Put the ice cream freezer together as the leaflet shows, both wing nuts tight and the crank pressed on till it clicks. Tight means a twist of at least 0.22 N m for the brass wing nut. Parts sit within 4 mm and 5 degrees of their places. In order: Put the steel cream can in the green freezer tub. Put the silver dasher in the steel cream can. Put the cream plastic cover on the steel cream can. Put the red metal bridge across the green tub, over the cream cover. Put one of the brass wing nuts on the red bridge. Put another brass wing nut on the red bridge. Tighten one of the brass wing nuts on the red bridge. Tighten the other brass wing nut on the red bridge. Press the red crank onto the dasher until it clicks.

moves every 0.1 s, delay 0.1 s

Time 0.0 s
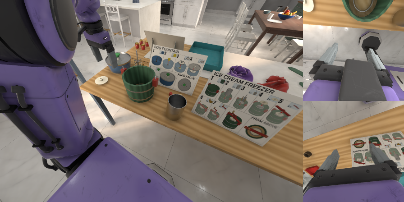C551 R640576283500600500416500554094e618541204 L446567360500600500584500445094e467504279 E533551

hold
R500498500 L500498500
R500493500e500493500 L500493500e500493500
R500485500e500485500 L500485500e500484500
R499476500e500477500 L500477500e500477500
R499471500e499473501 L499471499e499475500
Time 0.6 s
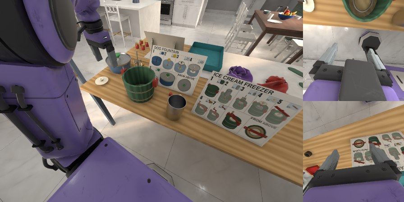C551 R640576282500600500416500554094e618541204 L446567360500600500584500445094e467504279 E533551

R500470500e499473501 L499470500e499475499
R500471500e499473501 L499471500e499475500
R500474500e500475500 L500474500e500475500
R500476500e500475500 L501476500e500475500
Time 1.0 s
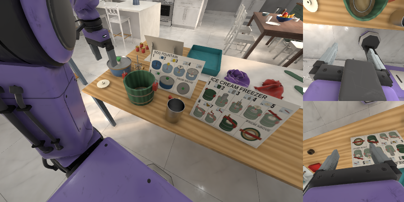C551 R640575283500600500416500554094e618540204 L446565360500600500584500445094e467504279 E533551

R500477500e500476499 L500477500e500475500
R500476499e500475500 L500476500e500475500
R500475500e500476500 L500476500e500475500
R500474500e500475500 L500475500e500475500
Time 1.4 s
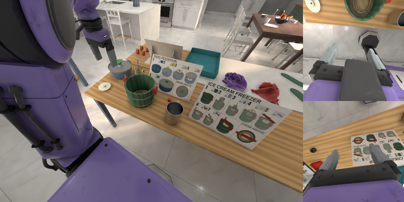C551 R640575283500600500416500554094e617540204 L446565360500600500584500445094e467504279 E533551

R500476500e500475500 L500475500e500475500
R500479500e501477499 L500479500e501475501
R500486500e502483498 L500486500e502480501
hold
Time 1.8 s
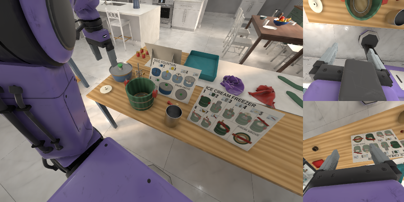C551 R640575283500600500416500554094e618540204 L446566360500600500584500445094e467504279 E533551

hold
R500500500
hold
hold
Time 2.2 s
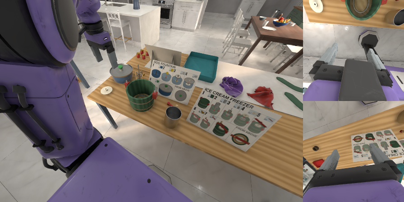C551 R640577283500600500416500554094e618541204 L446567360500600500584500445094e467504279 E533551

L505504499500500500497
L513510498500500500487
L527521497
L539530496500500500491
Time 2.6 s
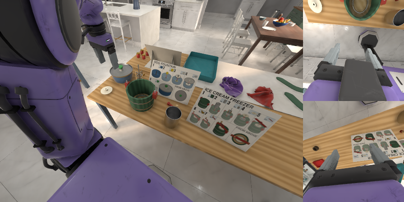C551 R640576283500600500416500554094e618541204 L449570360500600500584500445081e469505279 E533551

L547536495
L549539495500500500490
L550540495e516506499
L550540494500500499490e508503501
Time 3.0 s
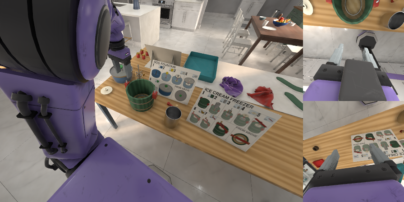C551 R640577283500600500416500554094e618541204 L466583358500600500584500445062e476507278 E533551

L550540494e498500506
L549540494e493499512
L550540495e493500517
L551539495e498503520
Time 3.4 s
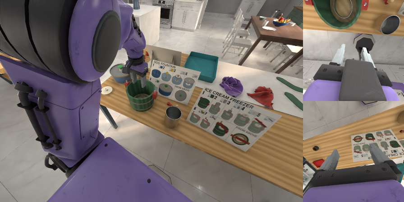C551 R640577283500600500416500554094e618541204 L484598356500600500584500446052e478508280 E533551

L552539495e504507522
L551540495500500500497e508510525
L550541495e510513527
L550541496e515517527
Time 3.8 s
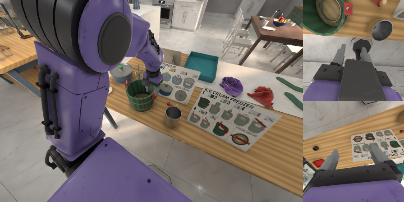C551 R640577283500600500416500554094e618541204 L502613354499600500584501446049e479510287 E533551

L548542496e518521526
L546543496e520524525
L540542496e516524526
L533539497e515523522
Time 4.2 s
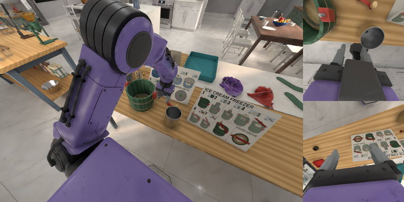C551 R640576282500600500416500554094e618541204 L519628352499600499584501446049e486518297 E533551

L521531499501500498500
L511521500
L504510501
L501503500
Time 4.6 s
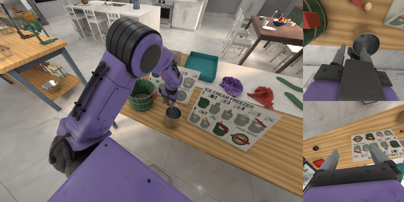C551 R640577282500600500416500554094e618541204 L527639351500600500584500446049e490525303 E533551

hold
L500500500
hold
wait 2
L497511498500500501494
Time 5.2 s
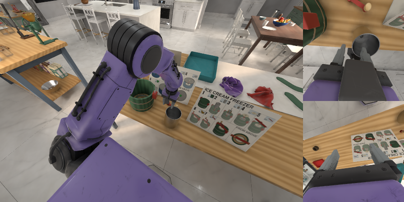C551 R640576282500600500416500554094e618541204 L527639352500600500584500446049e491525304 E533551

L495522496500501501493
L495530496
L498530498
L499529500
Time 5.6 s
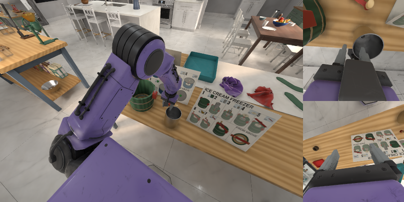C551 R640576283500600500416500554094e618541204 L526646351499600500583500445042e492528306 E533551

L499527500
L499522499
L500517499
L500509500
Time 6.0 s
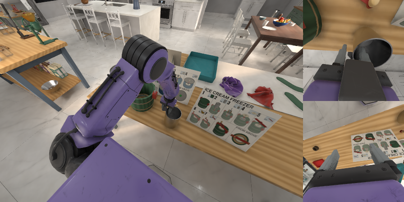C551 R640576282500600500416500554094e618541204 L525656350499600500583500445042e495534309 E533551

hold
hold
L500500499500500500460
L500500499500500500460
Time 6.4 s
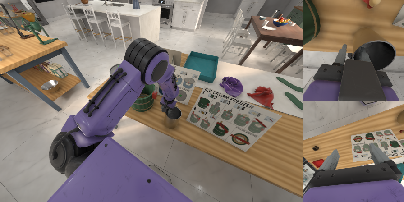C551 R640576282500600500416500554094e618541204 L526658351499600500583500445042e496536310 E533551

L500500500500500500463
hold
hold
hold
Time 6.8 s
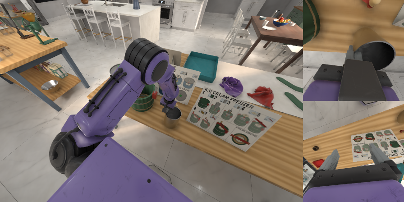C551 R640576282500600500416500554094e618541204 L526658350500600500583500445006e496536310 E533551

L500492500
L500482500
L500465500
L500449499
L499439499
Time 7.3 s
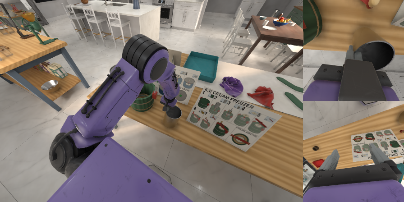C551 R640577282500600500416500554094e618541203 L525653350499600500583501445006e494532307 E533551

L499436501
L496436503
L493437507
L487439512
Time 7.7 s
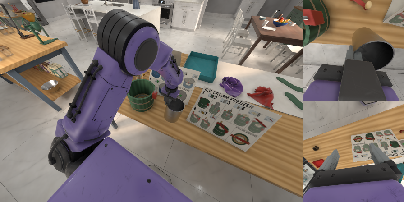C551 R640576283500600500416500554094e618541204 L525631351499600500583501445006e487521300 E533551

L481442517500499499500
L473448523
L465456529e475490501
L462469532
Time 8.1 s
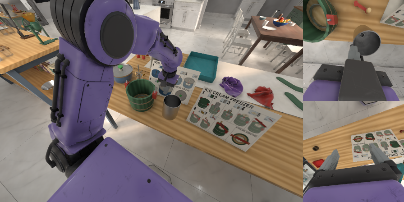C551 R640577283500600500416500554094e618541204 L519610356500600500584500445000e477513297 E533551

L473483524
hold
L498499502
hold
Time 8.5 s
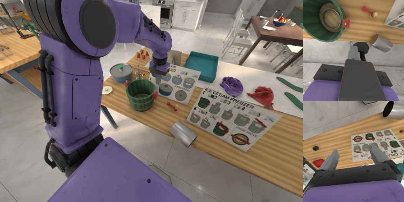C551 R640576282500600500416500554094e618541204 L509601365500600500584500445000e472511298 E533551

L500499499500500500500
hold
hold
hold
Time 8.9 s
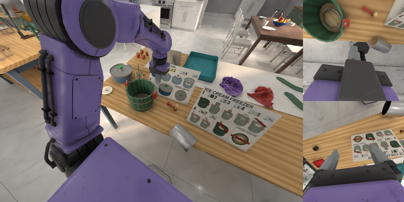C551 R640576283500600500416500554094e618541204 L509601365500600500584500445000e471511299 E533551

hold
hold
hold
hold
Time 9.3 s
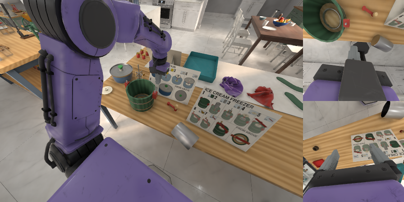C551 R640576282500600500416500554094e618541204 L509601365500600500584500445000e471511298 E533551

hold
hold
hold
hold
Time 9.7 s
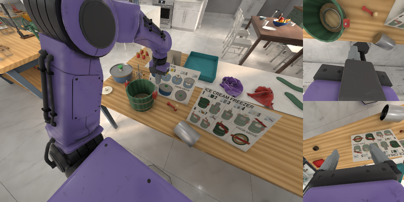C551 R640576282500600500416500554094e618541204 L509601365500600500584500445000e471511298 E533551

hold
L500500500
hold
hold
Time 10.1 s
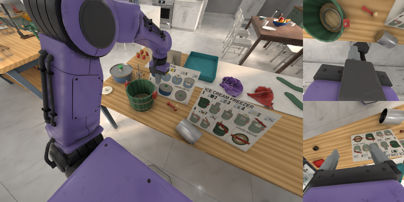C551 R640576283500600500416500554094e618541204 L509601365500600500584500445000e471511298 E533551

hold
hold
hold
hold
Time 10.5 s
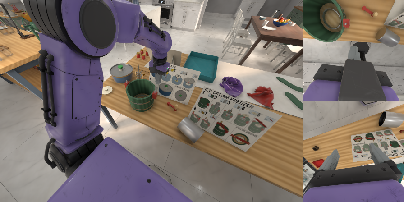C551 R640576282500600500416500554094e618541204 L509601365500600500584500445000e471511298 E533551

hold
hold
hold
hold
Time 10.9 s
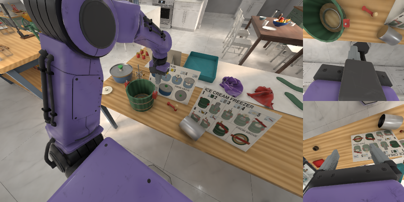C551 R640576282500600500416500554094e618541204 L509601365500600500584500445000e471511298 E533551

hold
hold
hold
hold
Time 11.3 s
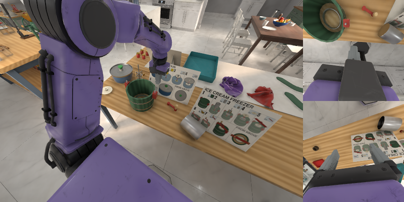C551 R640576282500600500416500554094e618541204 L509601365500600500584500445000e471511298 E533551

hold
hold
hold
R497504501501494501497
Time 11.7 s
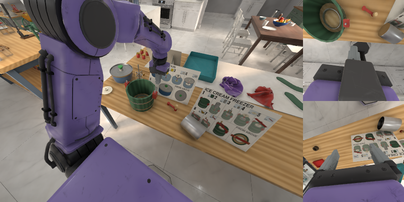C551 R640576282500600500416500554094e618541204 L509601365500600500584500445000e471511298 E533551

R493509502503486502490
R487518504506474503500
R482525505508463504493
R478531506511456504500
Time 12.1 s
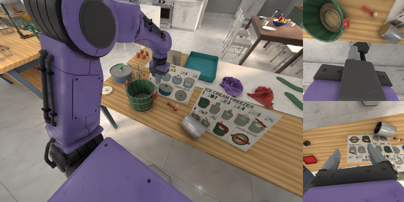C551 R637581283497600504406496535077e619543202 L509601365500600500584500445000e471511298 E533551

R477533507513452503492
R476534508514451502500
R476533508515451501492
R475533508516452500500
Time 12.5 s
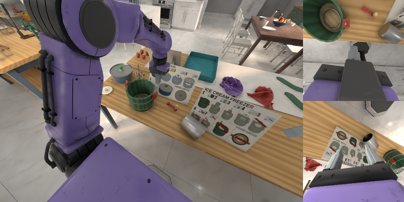C551 R628593286488598515404492474061e622551197 L509601365500600500584500445000e471511299 E533551

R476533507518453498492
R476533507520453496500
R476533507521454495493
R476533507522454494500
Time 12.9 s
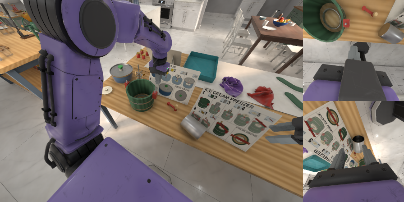C551 R619605289478594527436507423046e623559192 L509601365500600500584500445000e471511298 E533551

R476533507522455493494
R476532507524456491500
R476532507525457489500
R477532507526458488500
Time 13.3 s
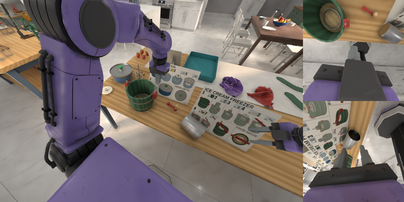C551 R611617292468587537489535407040e624565188 L509601365500600500584500445000e471511298 E533551

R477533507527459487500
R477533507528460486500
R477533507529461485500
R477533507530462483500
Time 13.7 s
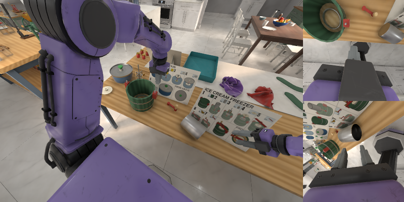C551 R602629294460579547541561432040e624570186 L509601365500600500584500445000e471511299 E533551

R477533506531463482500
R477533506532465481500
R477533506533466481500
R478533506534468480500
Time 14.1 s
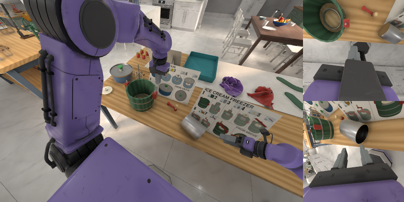C551 R593641297453569555576564486040e624574187 L509601365500600500584500445000e471511298 E533551

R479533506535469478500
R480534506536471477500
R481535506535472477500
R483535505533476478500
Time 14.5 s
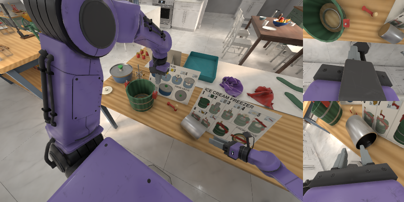C551 R585653299446556563584535541040e624582190 L509601365500600500584500445000e471511298 E533551

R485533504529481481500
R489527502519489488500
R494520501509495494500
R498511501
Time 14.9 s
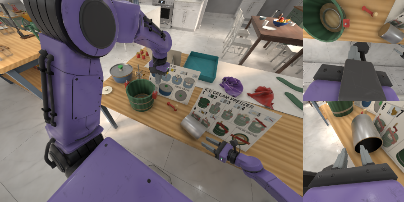C551 R580664300443547567576501564040e622594192 L509601365500600500584500445000e471511298 E533551

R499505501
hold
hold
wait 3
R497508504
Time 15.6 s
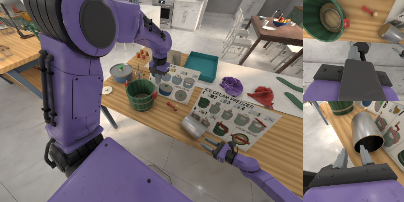C551 R580666301443547567576500565040e622596193 L509601365500600500584500445000e471511299 E533551

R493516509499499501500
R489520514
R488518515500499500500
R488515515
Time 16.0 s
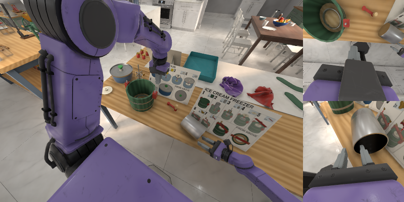C551 R577671304442547566575501566040e621599197 L509601365500600500584500445000e471511298 E533551

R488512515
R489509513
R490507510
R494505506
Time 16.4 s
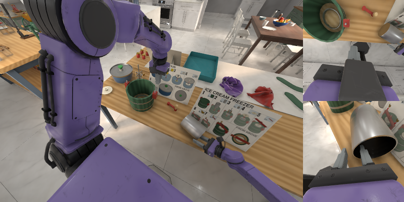C551 R573675309442547566575500566040e619604203 L509601365500600500584500445000e471511298 E533551

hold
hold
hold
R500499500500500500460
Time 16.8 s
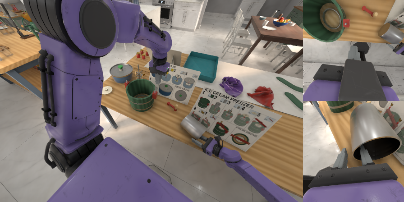C551 R572676310442547567575500566040e619605204 L509601365500600500584500445000e471511298 E533551

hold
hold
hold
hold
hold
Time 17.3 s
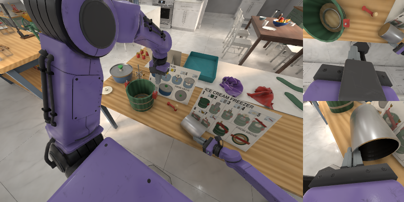C551 R572676310442547567575500566007e619605204 L509601365500600500584500445000e471511299 E533551

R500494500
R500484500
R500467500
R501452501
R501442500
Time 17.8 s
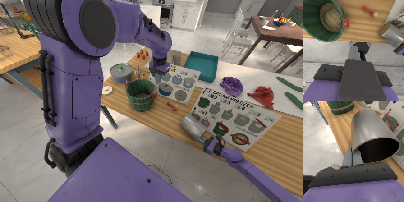C551 R572671310442547566575501566007e620602203 L509601365500600500584500445000e471511298 E533551

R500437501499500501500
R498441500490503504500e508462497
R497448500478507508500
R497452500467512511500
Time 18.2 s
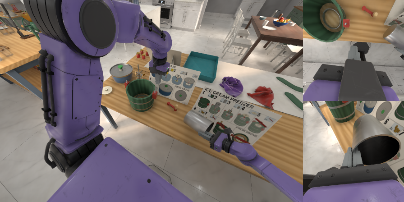C551 R572651310442551564576506564006e625587202 L509601365500600500584500445000e471511298 E533551

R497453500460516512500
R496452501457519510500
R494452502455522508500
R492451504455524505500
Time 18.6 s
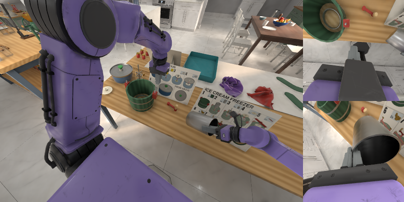C551 R571634310443569545582543538007e625569209 L509602365500600500584500445000e471511298 E533551

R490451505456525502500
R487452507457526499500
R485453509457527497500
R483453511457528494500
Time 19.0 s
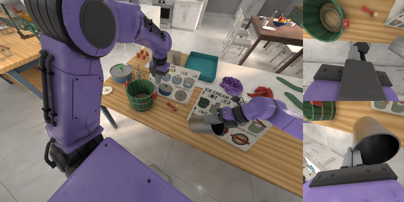C551 R568618311450585516583553483006e618551224 L509602365500600500584500445000e471511298 E533551

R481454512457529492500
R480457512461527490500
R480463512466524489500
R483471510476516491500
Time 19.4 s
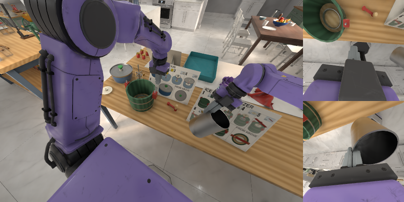C551 R562602315458589485571522433006e602539242 L509602365500600500584500445000e471511298 E533551

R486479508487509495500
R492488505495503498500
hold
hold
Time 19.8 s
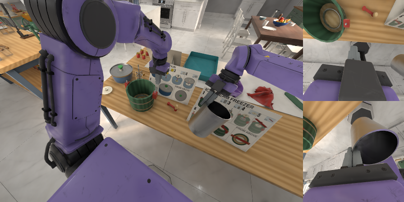C551 R558594318462588472561501420006e591536251 L509602365500600500584500445000e471511298 E533551

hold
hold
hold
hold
